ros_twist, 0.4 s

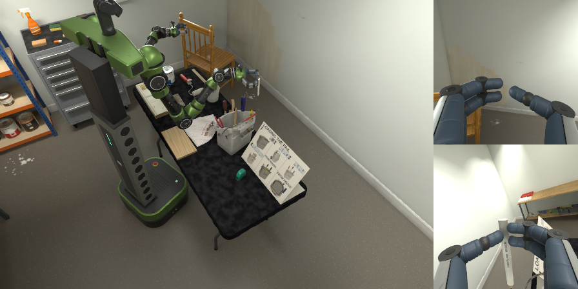R 534 -566 536, 15 -98 -9, -95 -12 -30, 5, tips 0 -12 129, 12 10 131, -12 10 130. L 843 324 429, 97 -23 4, -23 -97 -2, 9, tips 0 14 129, 12 -12 130, -12 -12 131. Base. Camera -612 -1258 1565, 48 42 -77, 66 -75 -1

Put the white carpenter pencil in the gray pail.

right_twist: {linear: {x: 0.003, y: 0.003, z: 0.000}, angular: {x: 0.00, y: 0.00, z: 0.00}}
right_gripper: {position: 0.000}
right_thumb: {thumb_x: 0.000, thumb_y: 0.000, thumb_z: 0.000}
right_index: {index_x: 0.000, index_y: 0.000, index_z: 0.000}
right_middle: {middle_x: 0.000, middle_y: 0.000, middle_z: 0.000}
left_twist: {linear: {x: 0.003, y: 0.003, z: -0.003}, angular: {x: 0.00, y: 0.00, z: 0.00}}
left_gripper: {position: 0.009}
left_thumb: {thumb_x: 0.000, thumb_y: 0.000, thumb_z: 0.000}
left_index: {index_x: 0.000, index_y: 0.000, index_z: 0.000}
left_middle: {middle_x: 0.000, middle_y: 0.000, middle_z: 0.000}
cmd_vel: {linear: {x: 0.000, y: 0.000}, angular: {z: 0.000}}
